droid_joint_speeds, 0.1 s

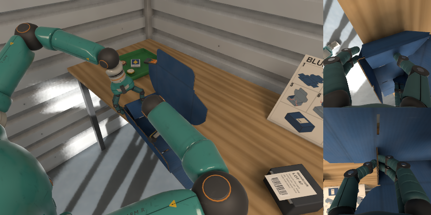R joints 129 63 -86 111 74 -78 -4, 587 -119 849, 47 -3 -88, 11 99 2, 0, tips 0 -7 145, 12 7 146, -12 7 146. L joints 145 67 -102 106 -77 68 41, 555 120 877, 24 -11 -97, 87 -42 26, 77, tips 0 47 146, 12 -47 147, -12 -48 146. Torso joints 304. Base. Camera 198 -435 1424, 52 55 -65, 73 -69 0

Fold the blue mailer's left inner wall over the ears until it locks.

[0.00, 0.00, 0.00, 0.00, 0.00, 0.00, 0.00, 1.00, 0.000, 0.000, 0.000, 0.000, 0.000, 0.000, 0.000, 0.000, 0.000, 0.01, 0.00, 0.00, 0.01, -0.07, -0.02, -0.05, 0.51, 0.000, -0.112, -0.012, 0.000, 0.075, 0.000, 0.000, 0.071, 0.000, 0.000, 0.000, 0.000, 0.00]
